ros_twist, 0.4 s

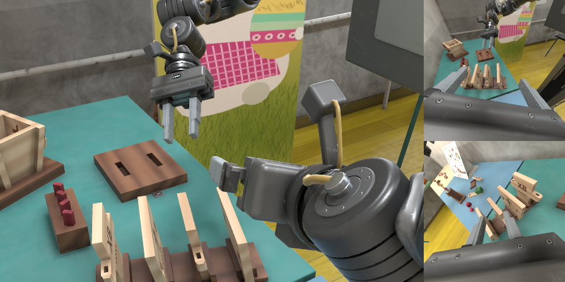R 456 -203 228, 35 75 -55, 75 -58 -32, 39. L 481 128 340, -19 -91 -38, -92 30 -25, 110. Base. Camera 718 486 617, -37 -79 -48, -90 43 0

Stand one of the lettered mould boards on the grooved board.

right_twist: {linear: {x: 0.045, y: 0.117, z: -0.021}, angular: {x: -0.39, y: 0.15, z: 0.55}}
right_gripper: {position: 0.039}
left_twist: {linear: {x: 0.000, y: 0.000, z: 0.000}, angular: {x: 0.00, y: 0.00, z: 0.00}}
left_gripper: {position: 0.110}
cmd_vel: {linear: {x: 0.000, y: 0.000}, angular: {z: 0.000}}
